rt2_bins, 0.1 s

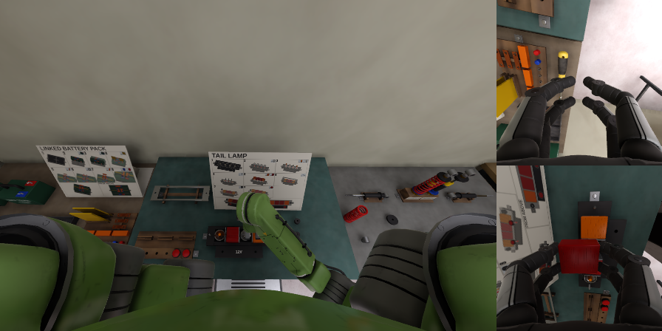R 277 -14 137, 11 0 -99, -99 -1 -11, 53, tips 19 -35 146, 18 35 146, -18 34 146, -18 -35 146. L 91 588 124, 0 15 -99, -99 -14 -3, 10, tips 18 13 146, 18 -13 146, -18 -13 146, -18 13 146. Base. Head 0 57. Camera 101 2 817, 55 0 -84, 0 -100 0

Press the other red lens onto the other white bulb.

0 123 133 118 127 134 126 177 128 128 128 128 128 128 128 128 128 128 128 128 128 128 128 128 128 128 234 128 128 128 128 128 128 128 128 128 128 128 128 128 128 128 128 128
